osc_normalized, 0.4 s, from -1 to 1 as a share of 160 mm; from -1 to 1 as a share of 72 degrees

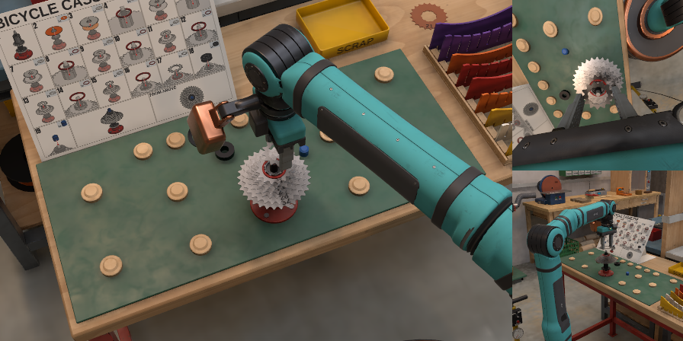R 485 235 178, 0 -1 -100, -99 -14 0, 51. Camera -157 408 1143, 53 -11 -84, -24 -97 -2

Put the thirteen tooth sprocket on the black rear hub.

[-0.005, 0.018, -0.175, 0.000, 0.000, 0.000, 0.25]
